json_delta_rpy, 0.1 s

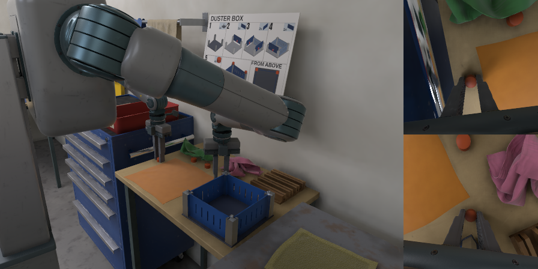R 530 -5 866, 0 0 -100, 87 -50 0, 25. L 429 302 865, 0 0 -100, 12 -99 0, 25. Base. Camera -95 -774 1428, 54 77 -36, 82 -57 1

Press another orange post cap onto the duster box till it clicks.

{"right": {"position": {"x": -0.1, "y": -0.6, "z": 1.5}, "grip": 0.12}, "left": {"position": {"x": 0.0, "y": 0.0, "z": 1.6}, "grip": 0.12}}
